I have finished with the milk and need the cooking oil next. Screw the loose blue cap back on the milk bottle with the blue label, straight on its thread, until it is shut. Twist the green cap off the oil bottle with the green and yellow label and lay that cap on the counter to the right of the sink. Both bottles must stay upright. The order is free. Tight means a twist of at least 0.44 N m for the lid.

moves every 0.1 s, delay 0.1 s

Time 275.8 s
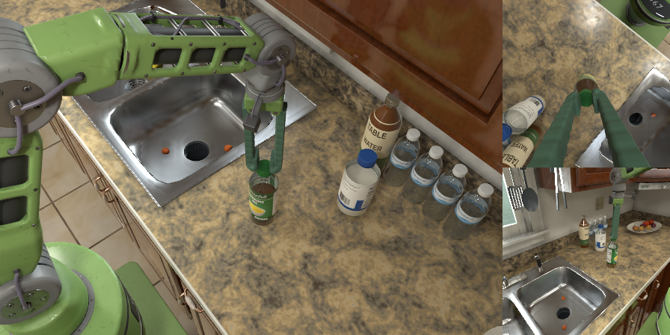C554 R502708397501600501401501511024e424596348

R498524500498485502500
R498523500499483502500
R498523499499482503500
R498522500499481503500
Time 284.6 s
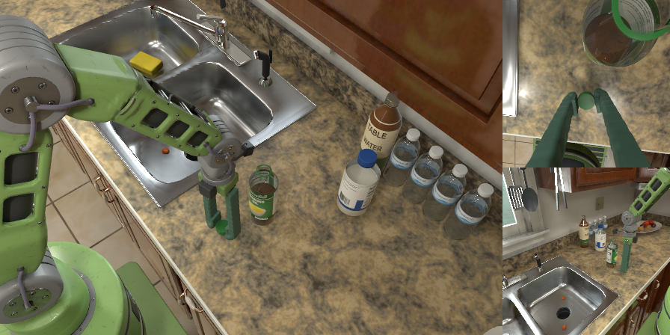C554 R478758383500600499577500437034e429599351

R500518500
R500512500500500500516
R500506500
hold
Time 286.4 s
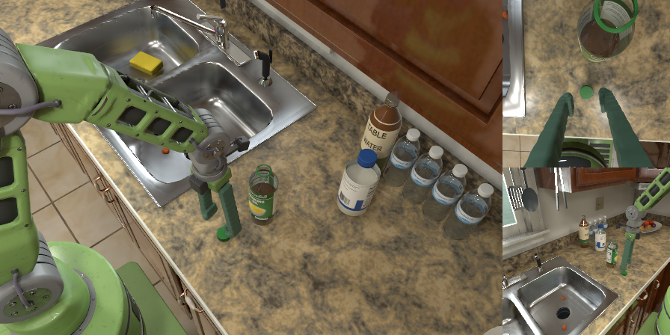C554 R477741382508600505576497435061e408591338

R494450496507500490535
R495455497506501491500
R495462497504501493500
R497473498503500495500
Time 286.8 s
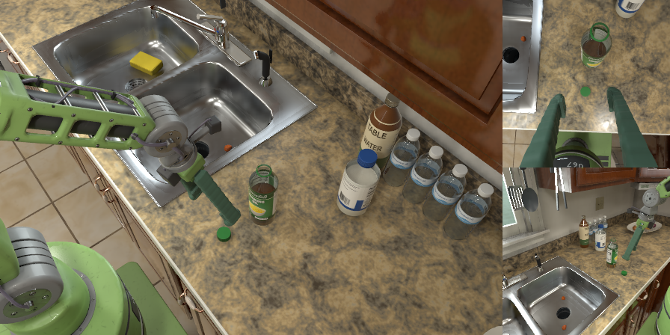C554 R474718380525596515574491434100e384590322

R499483499502500497500
R500492500
hold
R500500500
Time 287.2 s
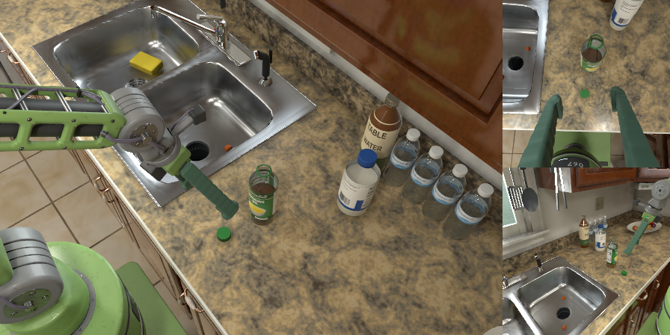C554 R473713380527595517574491433100e379591319

hold
hold
hold
hold
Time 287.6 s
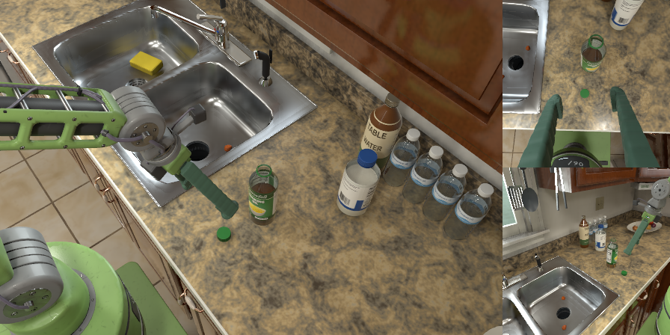C554 R473713380527595517574491433100e379591319

hold
hold
hold
hold
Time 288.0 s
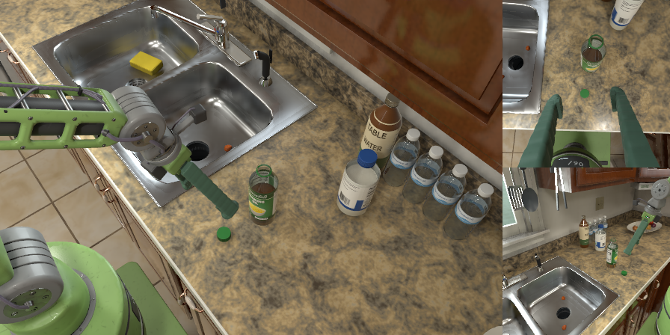C554 R473713380527595517574491434100e379591319

hold
hold
hold
hold
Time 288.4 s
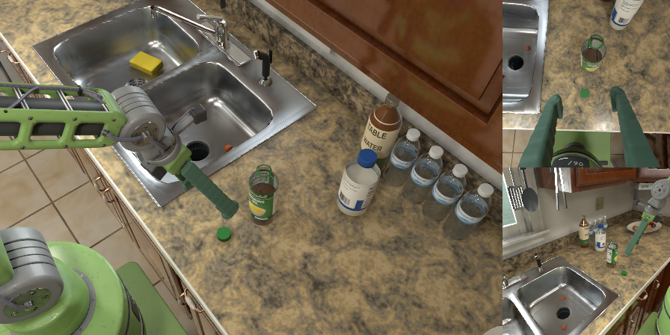C554 R473713380527595517574491434100e379591319

done
